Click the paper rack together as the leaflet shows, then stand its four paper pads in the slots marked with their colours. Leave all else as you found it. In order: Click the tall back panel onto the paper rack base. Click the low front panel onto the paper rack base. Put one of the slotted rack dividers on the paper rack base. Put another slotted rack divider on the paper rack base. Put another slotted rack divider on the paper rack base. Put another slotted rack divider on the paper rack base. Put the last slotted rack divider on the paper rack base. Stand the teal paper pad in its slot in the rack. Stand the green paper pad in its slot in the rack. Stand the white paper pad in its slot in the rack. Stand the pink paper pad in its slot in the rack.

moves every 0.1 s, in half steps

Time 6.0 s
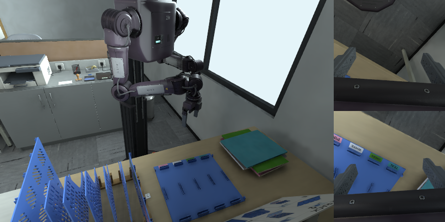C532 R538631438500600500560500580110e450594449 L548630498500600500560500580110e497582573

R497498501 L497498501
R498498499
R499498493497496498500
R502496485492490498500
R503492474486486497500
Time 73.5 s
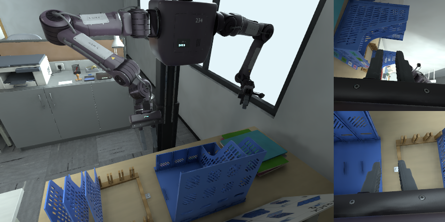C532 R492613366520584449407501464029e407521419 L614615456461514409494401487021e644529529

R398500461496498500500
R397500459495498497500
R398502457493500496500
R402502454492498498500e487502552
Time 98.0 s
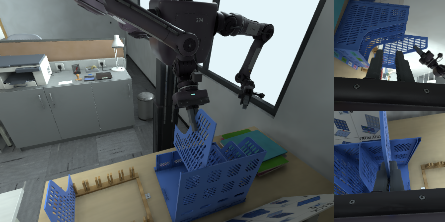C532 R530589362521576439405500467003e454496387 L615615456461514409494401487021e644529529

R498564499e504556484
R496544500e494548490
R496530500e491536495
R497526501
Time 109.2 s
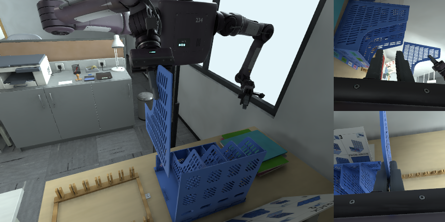C532 R502551351524573436406501466003e415511408 L614615456462514409494401487021e644530529

R558480535507500504500e561438452
R536504522504500505500e545450473
R518520508503502502500e527470485
R506516501e513488493
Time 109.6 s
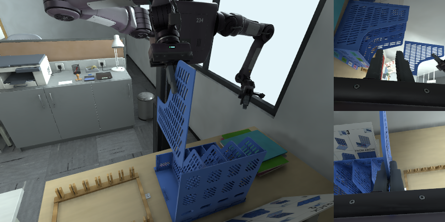C532 R511550355521576439406499467003e424501401 L615615456461514409494401487021e644529529

hold
hold
hold
hold
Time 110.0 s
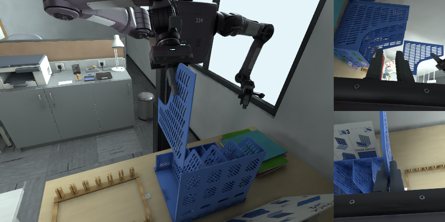C532 R512552355521577439405500468003e425500401 L614615456461514409494401487021e644529529

hold
R496500503
hold
R495498502
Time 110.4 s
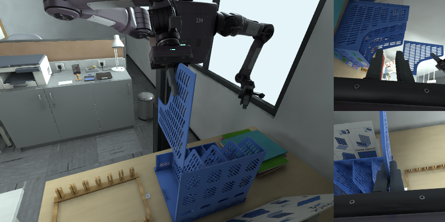C532 R512552355521577439405500467003e424500401 L615615456461514409494401487021e644529529

hold
hold
hold
R499508502
R498518499500498500500e502498501
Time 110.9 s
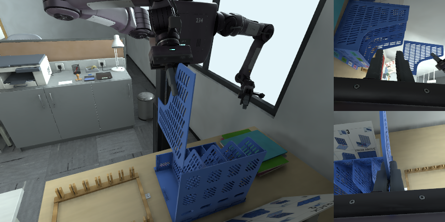C532 R511552355521577439405500468003e424501401 L615615456461514409494401487021e644529529

R498530499e501494503
R497540501
R497560501
R497578501
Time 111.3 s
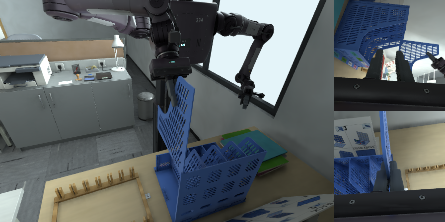C532 R512562355521577439406500467003e424502401 L615615456461514409494401487021e644529529

R497588501
R497590501
R497588501
R497586501
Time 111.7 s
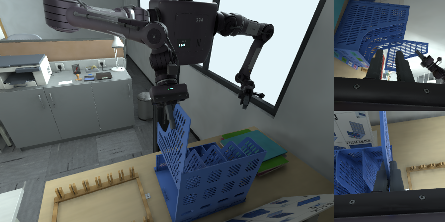C532 R512582354521577439406500467003e424510399 L615615456461514409494401487021e644529529

R497582501
R498574499
R500556500
R500538500500500500500
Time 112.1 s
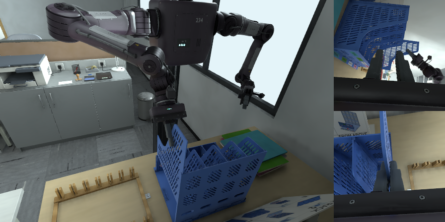C532 R512597354521577439406500467003e425516398 L614615456461514409494401487021e644529529

R499526502
R497520501
R497510501
hold
